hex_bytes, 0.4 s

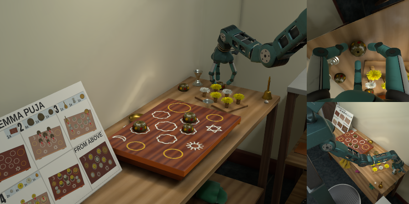R 317 726 1938, 0 100 0, 15 0 -99, 56, tips 0 -37 152, 31 18 153, -31 18 153. Base. Camera 763, 1 40 92, 100 -3 0

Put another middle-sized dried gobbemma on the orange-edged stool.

8068058D6800800800B8B8008387FF7CA7E17FF8407DB800800800800
